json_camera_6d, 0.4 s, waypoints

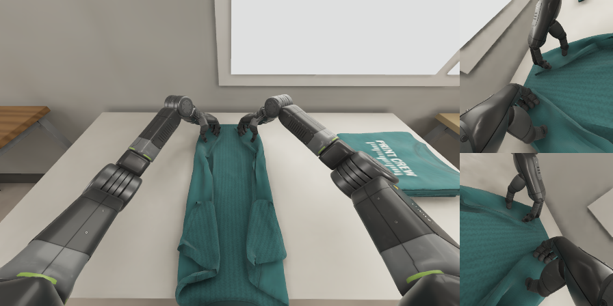R 78 -75 721, 0 66 75, -71 -53 47, 45, tips 15 17 124, 22 77 125, 4 77 125, -12 77 122, -27 79 109. L -86 -75 722, 0 67 74, -70 53 -47, 45, tips 15 -17 124, 21 -77 126, 4 -77 126, -12 -78 122, -27 -79 109. Base. Head 0 42. Camera 1308, 0 -66 -75
{"right": {"position": [0.078, -0.075, 0.721], "rotation": [-0.706, 0.531, -0.469, -0.708, -0.527, 0.469], "gripper": 0.045, "thumb": [0.015, 0.017, 0.124], "index": [0.022, 0.077, 0.125], "middle": [0.004, 0.077, 0.125], "ring": [-0.012, 0.077, 0.122], "little": [-0.027, 0.079, 0.109]}, "left": {"position": [-0.086, -0.075, 0.722], "rotation": [0.712, 0.520, -0.472, -0.702, 0.531, -0.473], "gripper": 0.045, "thumb": [0.015, -0.017, 0.124], "index": [0.021, -0.077, 0.126], "middle": [0.004, -0.077, 0.126], "ring": [-0.012, -0.078, 0.122], "little": [-0.027, -0.079, 0.109]}, "base": [0.000, 0.000, 0.000], "head": [-0.002, 0.734]}

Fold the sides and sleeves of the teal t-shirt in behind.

{"right": {"position": [0.077, -0.094, 0.690], "rotation": [-0.509, 0.684, -0.522, -0.861, -0.396, 0.320], "gripper": 0.045, "thumb": [0.015, 0.017, 0.125], "index": [0.021, 0.077, 0.125], "middle": [0.004, 0.077, 0.125], "ring": [-0.012, 0.077, 0.122], "little": [-0.027, 0.079, 0.110]}, "left": {"position": [-0.085, -0.093, 0.692], "rotation": [0.516, 0.672, -0.531, -0.856, 0.400, -0.326], "gripper": 0.046, "thumb": [0.015, -0.017, 0.124], "index": [0.021, -0.076, 0.126], "middle": [0.004, -0.077, 0.126], "ring": [-0.012, -0.078, 0.122], "little": [-0.027, -0.079, 0.109]}, "base": [0.000, 0.000, 0.000], "head": [-0.001, 0.733]}
